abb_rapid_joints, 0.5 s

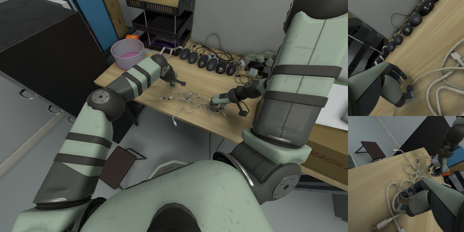R joints 141 18 -49 129 -55 -12 -86, 348 -330 764, -3 -2 -100, 66 75 -3, 12, tips 13 22 105, 13 56 105, 5 37 62, -8 33 56. L joints 94 -18 81 45 54 9 -60, 575 -183 769, 0 0 -100, -84 55 0, 10, tips 14 -24 91, 15 -55 91, 5 -36 63, -8 -34 55. Torso joints 569. Camera 115 -24 1283, 45 -16 -88, -33 -94 0
T_ROB_R: MoveAbsJ [140.9,18.2,-49.2,128.6,-55.0,-11.9,-85.6], vmax, fine, tool0;
T_ROB_R: g_MoveTo 12.1;
T_ROB_R: Set_thumb [12.6,21.7,104.8];
T_ROB_R: Set_index [12.9,56.2,105.1];
T_ROB_R: Set_middle [5.2,36.7,62.2];
T_ROB_R: Set_ring [-8.2,33.3,55.7];
T_ROB_L: MoveAbsJ [94.4,-18.1,81.2,44.6,53.6,8.8,-60.3], vmax, fine, tool0;
T_ROB_L: g_MoveTo 9.5;
T_ROB_L: Set_thumb [14.5,-23.8,90.8];
T_ROB_L: Set_index [14.7,-55.5,91.3];
T_ROB_L: Set_middle [5.1,-36.5,62.6];
T_ROB_L: Set_ring [-8.3,-33.7,55.3];
Set_torso [568.9];

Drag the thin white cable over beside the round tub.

T_ROB_R: MoveAbsJ [140.2,18.7,-48.7,128.4,-54.9,-11.3,-86.0], vmax, fine, tool0;
T_ROB_R: g_MoveTo 12.3;
T_ROB_R: Set_thumb [12.5,21.4,104.8];
T_ROB_R: Set_index [12.8,56.1,105.1];
T_ROB_R: Set_middle [4.9,36.8,62.1];
T_ROB_R: Set_ring [-8.2,33.3,55.8];
T_ROB_L: MoveAbsJ [90.8,-17.5,83.7,44.4,52.4,12.5,-64.5], vmax, fine, tool0;
T_ROB_L: g_MoveTo 9.6;
T_ROB_L: Set_thumb [14.7,-23.8,90.6];
T_ROB_L: Set_index [14.6,-55.6,91.4];
T_ROB_L: Set_middle [5.4,-36.5,62.4];
T_ROB_L: Set_ring [-8.3,-33.7,55.4];
Set_torso [573.3];
